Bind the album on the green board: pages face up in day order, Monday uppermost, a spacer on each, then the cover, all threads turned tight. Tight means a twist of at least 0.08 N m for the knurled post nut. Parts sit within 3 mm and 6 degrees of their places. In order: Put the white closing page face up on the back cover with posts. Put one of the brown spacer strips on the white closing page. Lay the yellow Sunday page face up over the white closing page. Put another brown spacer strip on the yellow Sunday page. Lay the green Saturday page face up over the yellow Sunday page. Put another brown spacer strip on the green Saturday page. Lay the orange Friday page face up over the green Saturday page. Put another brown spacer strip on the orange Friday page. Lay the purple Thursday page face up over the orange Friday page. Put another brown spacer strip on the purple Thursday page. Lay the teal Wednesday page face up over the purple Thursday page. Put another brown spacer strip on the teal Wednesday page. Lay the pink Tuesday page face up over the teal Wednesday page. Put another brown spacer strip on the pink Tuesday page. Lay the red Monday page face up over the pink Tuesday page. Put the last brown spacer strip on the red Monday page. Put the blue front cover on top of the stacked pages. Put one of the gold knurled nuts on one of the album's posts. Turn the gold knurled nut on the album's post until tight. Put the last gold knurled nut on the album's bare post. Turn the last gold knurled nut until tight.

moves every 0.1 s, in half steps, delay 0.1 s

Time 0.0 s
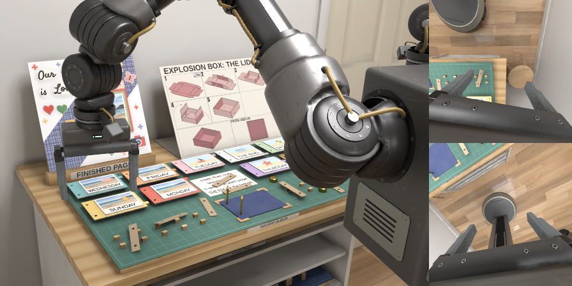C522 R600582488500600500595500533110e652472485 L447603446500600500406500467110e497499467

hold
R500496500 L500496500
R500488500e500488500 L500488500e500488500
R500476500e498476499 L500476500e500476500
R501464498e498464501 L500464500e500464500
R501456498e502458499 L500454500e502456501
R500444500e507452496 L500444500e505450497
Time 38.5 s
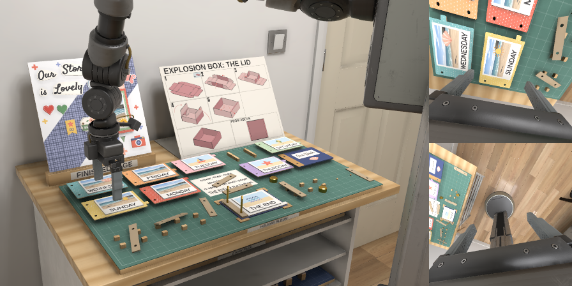C522 R647536504500600500595500470110e688425471 L434635510501600500554500416110e453509491

L497516497e504514520
L501506498e504506514
hold
hold
hold
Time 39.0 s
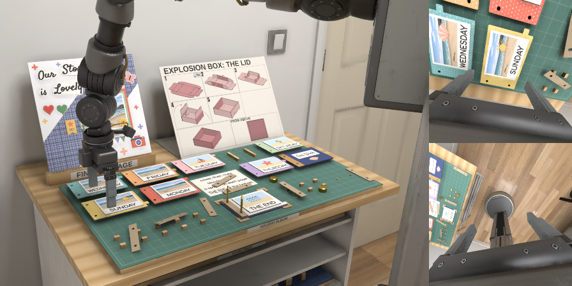C522 R647536504500600500595500470110e688425471 L433638510500600500554500416110e454510494

L502510501
L502522501
L502532501
L500536500
L502530499
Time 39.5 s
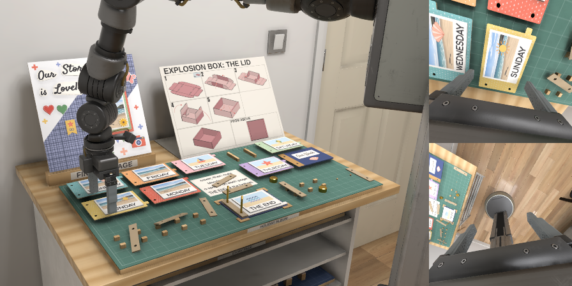C522 R647536504500600500595500470110e688425471 L433644510500600500554500416110e455515499

L501520498
hold
L500504500
L500500500
L500500500500500500478
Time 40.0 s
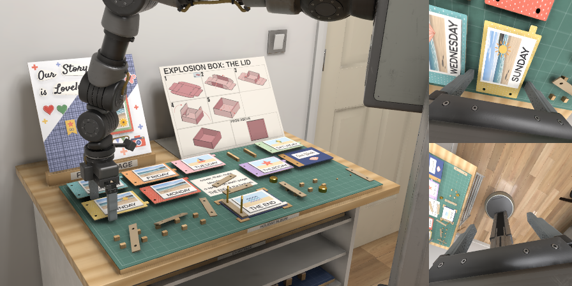C522 R647536504500600500595500470110e688425471 L433647510500600500554500416110e456518501

hold
hold
hold
hold
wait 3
L502486501
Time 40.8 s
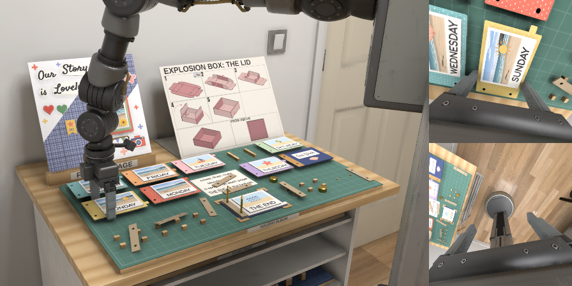C522 R647536504500600500595500470110e688425471 L433647510500600500554500416093e456518501

L504470499
L511446499
L525432501e490438451
L548436506
L574452510
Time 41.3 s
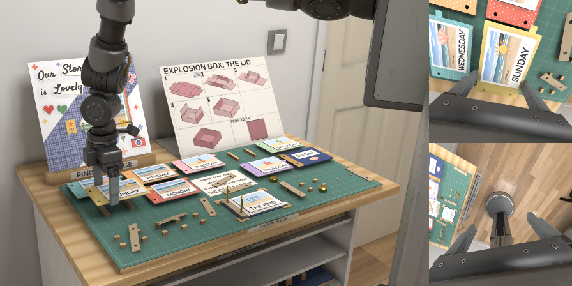C522 R647536504500600500595500470110e688425472 L438634511500600501554501416093e454506491

L598474513
L610488515
L617498515
L619500515
L619500513
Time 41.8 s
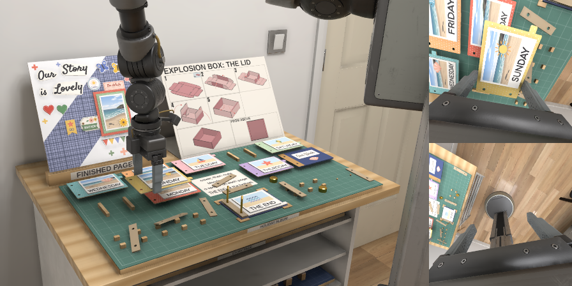C522 R647536504500600500595500470110e688425472 L466630514500600500554500416093e454504491

L619500515
L617500515
L616500517
L617500515
L617500515
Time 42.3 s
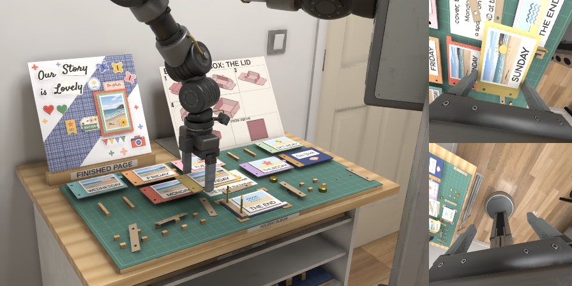C522 R647536504500600500595500470110e688425472 L496630518500600500554500416093e456514503

L613502514
L600504514
L574510510
L548516506
L523518501
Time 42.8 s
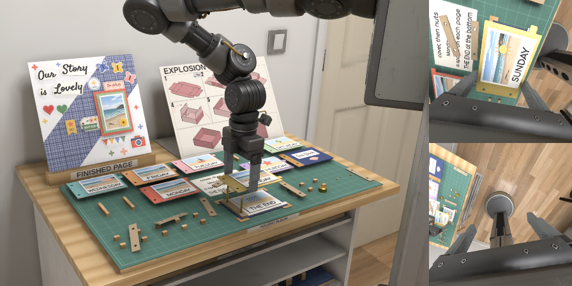C522 R647536504500600500595500470110e688425472 L518632521500600500554500416093e465528519

L507514498
L501508498
hold
hold
hold
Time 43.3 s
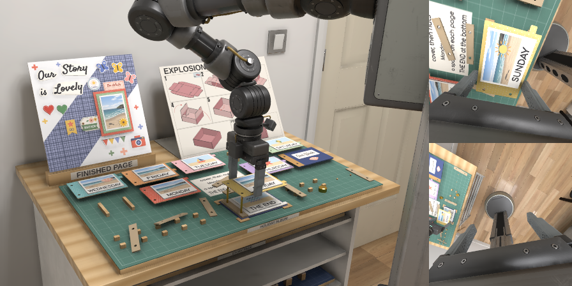C522 R647536504500600500595500470110e688425472 L519634521500600500554500416093e466530520

L500502500500498500500
L500504500
L500508500
L500512500
L500520500
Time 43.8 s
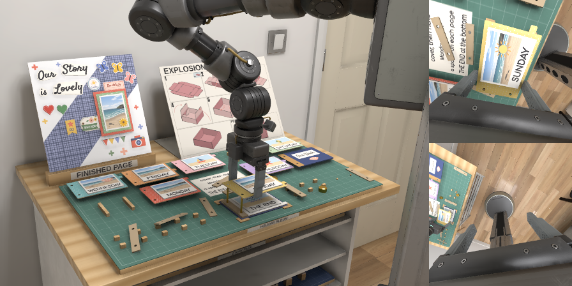C522 R647536504500600500595500470110e688425472 L519636521500600500555500416093e466531520

L500526500
L500532500
L500536500e509516511
L501534498
L500528500
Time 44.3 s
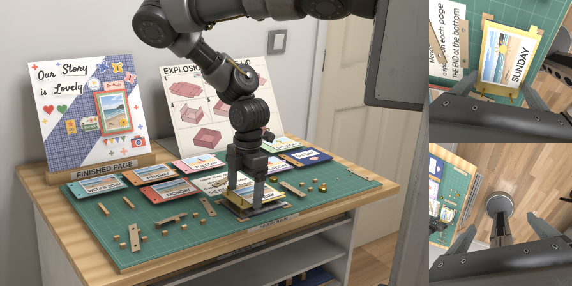C522 R647536504500600500595500470110e688425471 L519644521500600500555500416093e468535522

L501518498
L500510500500500500517
L500504500
hold
hold
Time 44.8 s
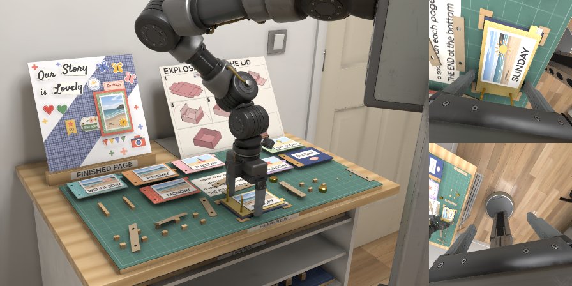C522 R647536504500600500595500470110e688425471 L519647521500600500555500416110e469537522

hold
hold
L500486500
L500470500
L504446501
L513430506
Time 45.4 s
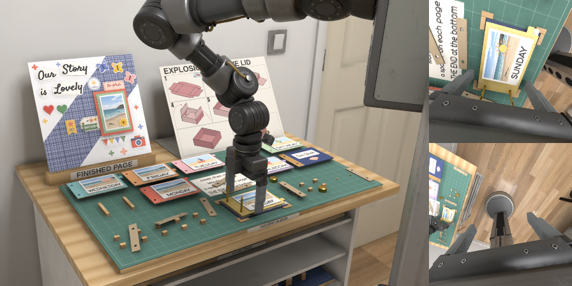C522 R647536504500600500595500470110e688425471 L519641521500600500555500416110e468534521

L534434519
L557452534
L579474549
L593490560
L600498562
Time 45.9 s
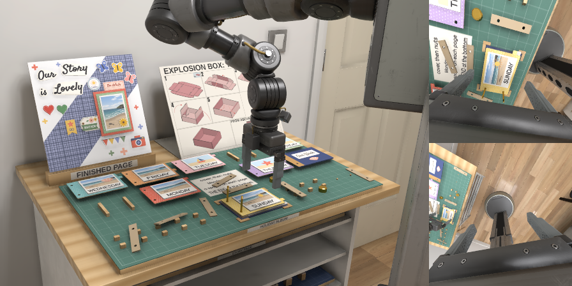C522 R647536504500600500595500470110e688425471 L534631530500600500555500416110e478536535

L599500559e601524587
L597500559e601512579
L597500559e604496576
L599500559e605496566
L599500559500502500500e603498554
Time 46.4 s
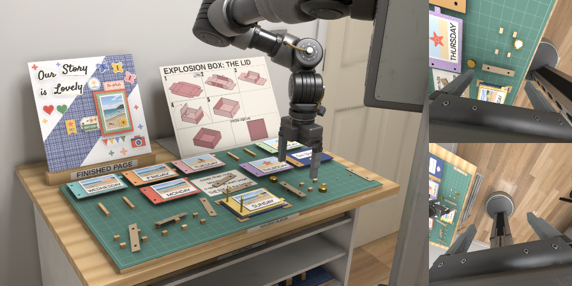C522 R647536504500600500595500470110e688425471 L559631545500600500555500417110e504539554

L599500559e601492547
L599498559e602480544
L598498561e602484535
L597498559
L599500559
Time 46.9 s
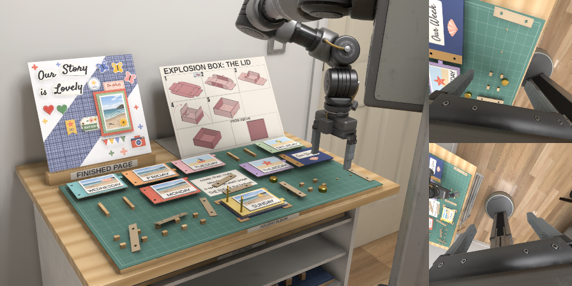C522 R647536504500600500595500470110e688425471 L584631560500600500554500416110e530536564

L599502559
L588510554
L578518547
L553526533
L530530518
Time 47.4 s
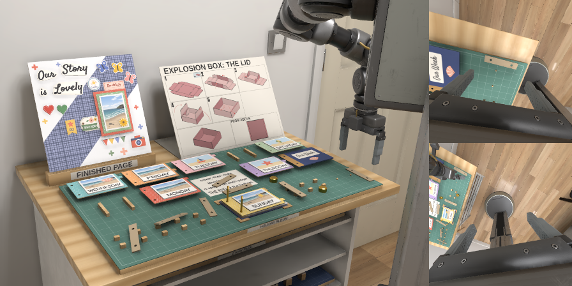C522 R647536504500600500595500470110e688425471 L606634573500600499554500416110e552538565

L510524507
L501516502
L498508501
hold
L501500498
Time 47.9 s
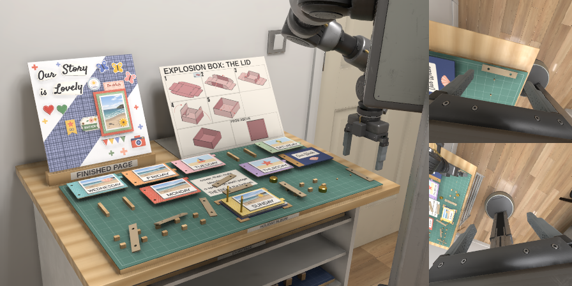C522 R647536504500600500595500470110e688425471 L607638574500600500554500416110e554540564

hold
hold
hold
L499512502500502500500
L499526504500504500500
L499540502500504500500
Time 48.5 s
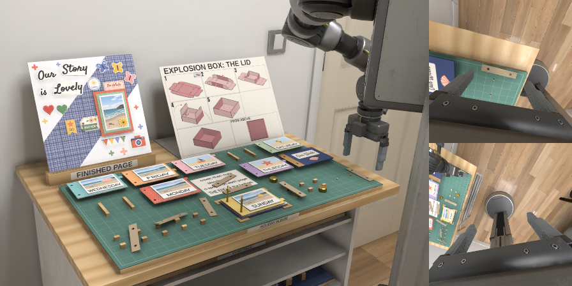C522 R647536504500600500595500470110e688425471 L607640574500600500554500416110e555542564

L499546502500504500500
L499538502
L499524502
L500510500
hold
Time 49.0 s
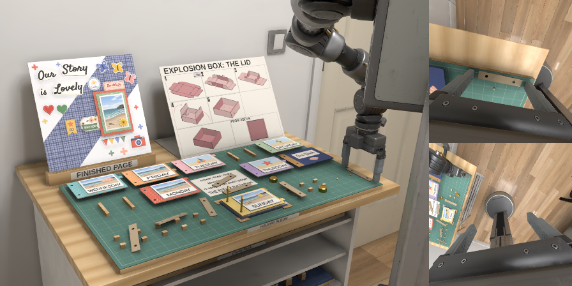C522 R647536504500600500595500470110e688425471 L607648574500600500552500414110e557546562

hold
L500500500500500500478
hold
hold
hold
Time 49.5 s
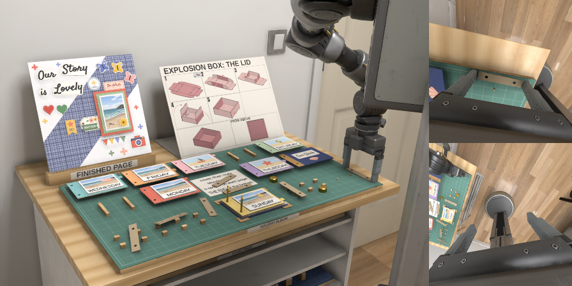C522 R647536504500600500595500470110e688425471 L607649574500600500552500414094e557546562

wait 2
L500486500
L500468500
L493444496
L483428488
L461430478
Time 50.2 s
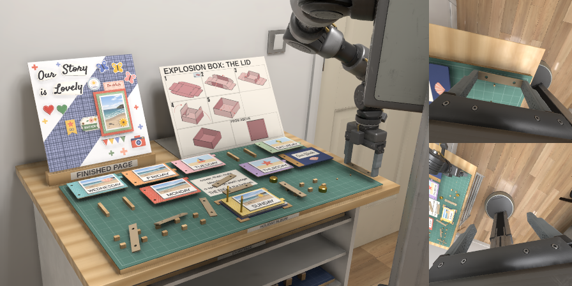C522 R647536504500600500595500470110e688425471 L606641574500600500552500414094e553541564

L442444464
L421468451
L407486442500498500500
L400496438e401492489
L396500435
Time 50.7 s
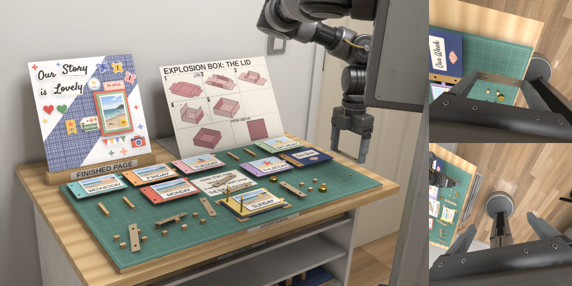C522 R647536504500600500595500470110e688425471 L588630563500600501552501415094e530536564

L398502436
L396502435
L396500435498498501500
L396500435
L398500436
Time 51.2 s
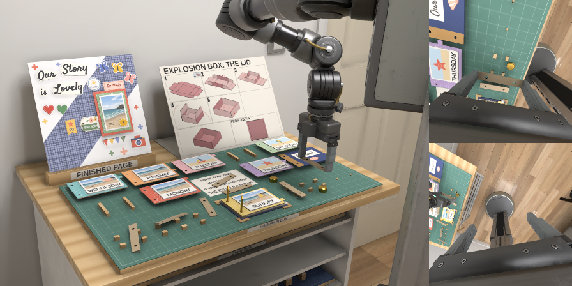C522 R647536504500600500595500470110e688425471 L562630547500600500553500415094e505536556

L400500436
L398500436500498500500
L398500437
L398500437
L400500436
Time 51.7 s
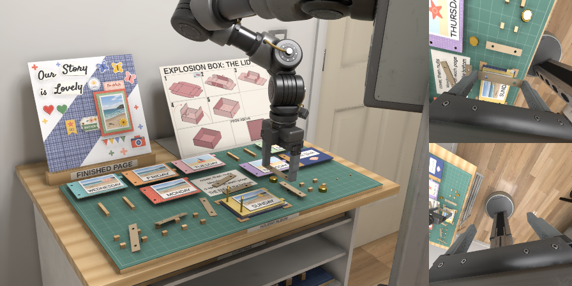C522 R647536504500600500595500470110e688425471 L535630531500600500554500416094e478533536

L405502440
L413502444500498500500
L433506459
L456512474
L479514487
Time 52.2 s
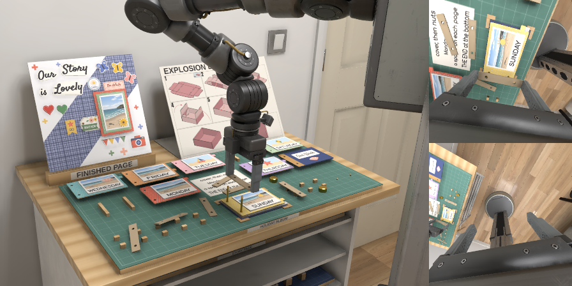C522 R647536504500600500595500470110e688425471 L514631517500600500554500416094e463525516

L493514496
hold
hold
hold
hold
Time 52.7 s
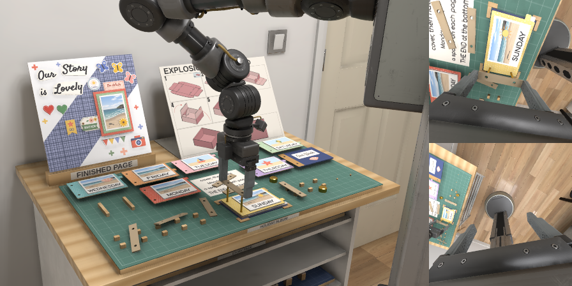C522 R647536504500600500595500470110e688425471 L512634517500600500555500416094e462525515

hold
L500502500
L500506500
L500510500
L500514500
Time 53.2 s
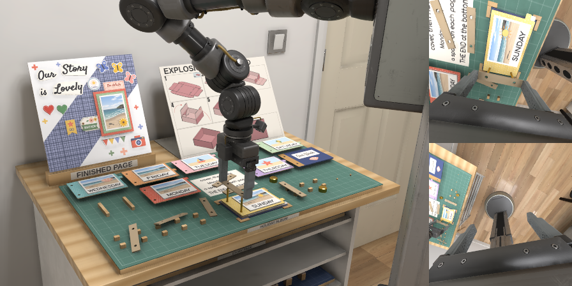C522 R647536504500600500595500470110e688425471 L512635517500600500555500416094e462526515

L500518500
L500524500
L500530500
L502534501
L502532501e512516516
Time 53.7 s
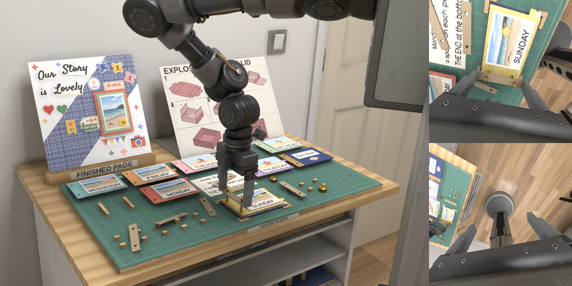C522 R647536504500600500595500470110e688425471 L512642517500600500555500416094e464529518

L501526498
L500518500
L500510500500500500516
L500504500
hold
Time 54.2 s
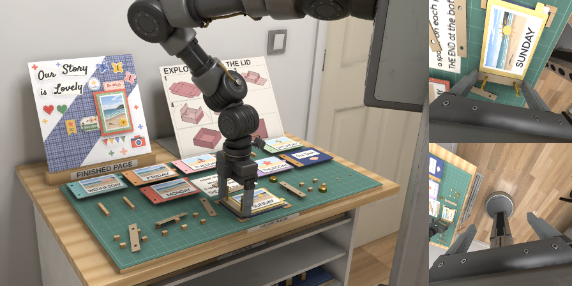C522 R647536504500600500595500470110e688425471 L512646517500600500555500416094e466532520

hold
hold
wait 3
L500488500
L500472500
L501448502
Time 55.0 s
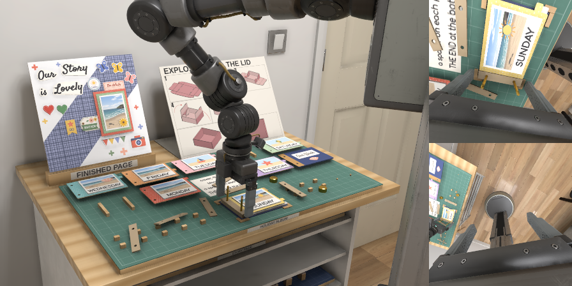C522 R647536504500600500595500470110e688425471 L512643517500600500555500416110e465530519

L504430507
L509438524
L516458545
L523480570
L529492590
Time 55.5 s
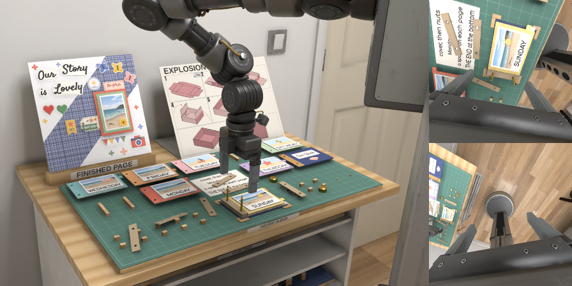C522 R647536504500600500595500470110e688425471 L515631525500600500555500416110e465525519

L536500603
L536500607e548508569
L536500607
L536498607
L537500605
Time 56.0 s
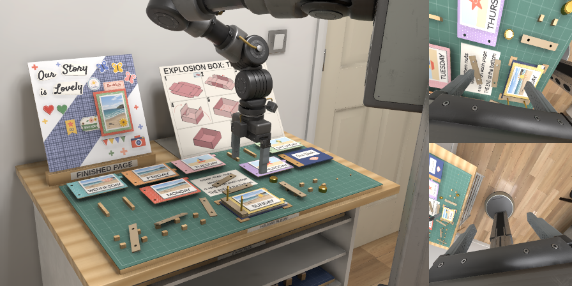C522 R647536504500600500595500470110e688425471 L524631552500600500555500416110e476528535

L536498607
L534500607
L534500607
L536500607
L537498605e575502554
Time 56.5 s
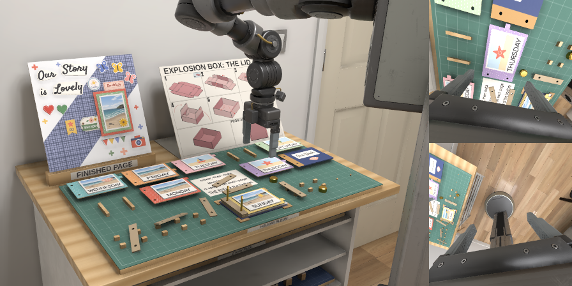C522 R647536504500600500595500470110e688425471 L533631579500600499555500416110e492530549

L537498605e578496551
L534500607e587504550
L536500607e597508546
L535504605
L531512597
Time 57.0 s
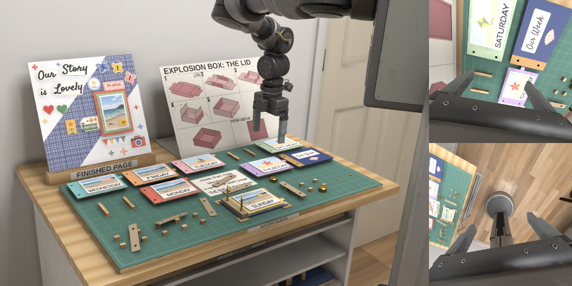C522 R647536504500600500595500470110e688425471 L543631606500600499555499416110e516531562

L527520583
L520526558
L511528533
L500526513
L497518503
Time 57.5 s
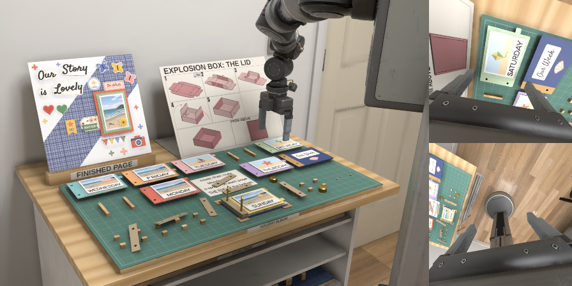C522 R647536504500600500595500470110e688425471 L548637619500600500555500416110e541539565

hold
hold
hold
hold
L502510501500502500500
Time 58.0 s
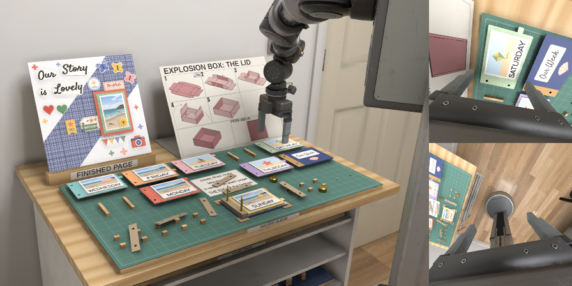C522 R647536504500600500595500470110e688425471 L547638619500600500555500416110e541540564

L500522500
L501534498
L500538500
L502530501
L502520501
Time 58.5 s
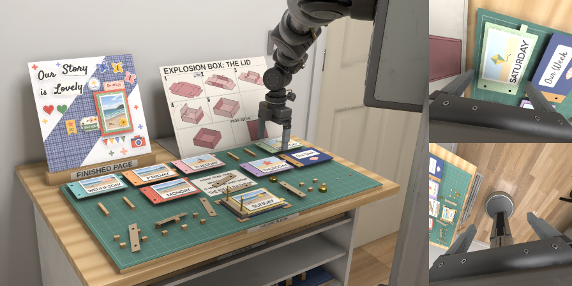C522 R647536504500600500595500470110e688425471 L547645619500600500554500416110e550548561

hold
hold
hold
L500500500500500500478
hold
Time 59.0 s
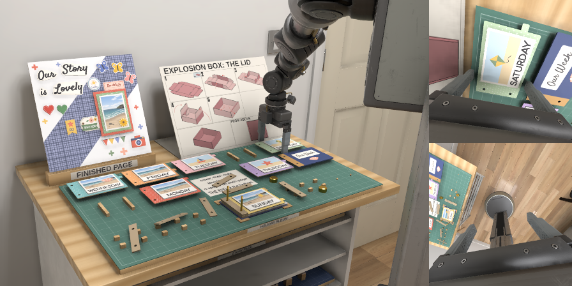C522 R647536504500600500595500470110e688425471 L547646619500600500554500416110e551549561

hold
L500500500
hold
hold
hold
hold
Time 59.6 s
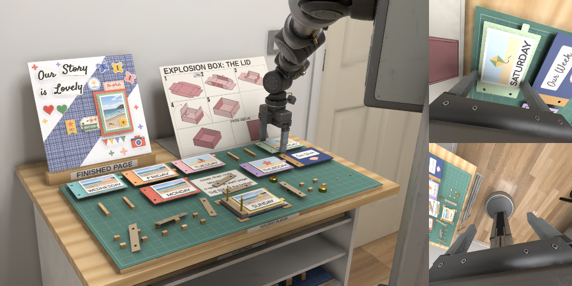C522 R647536504500600500595500470110e688425471 L548647619500600500554500416093e551549561

L498490499
L499476498e464466514
L496452493e420434524
L497434482
L489434461
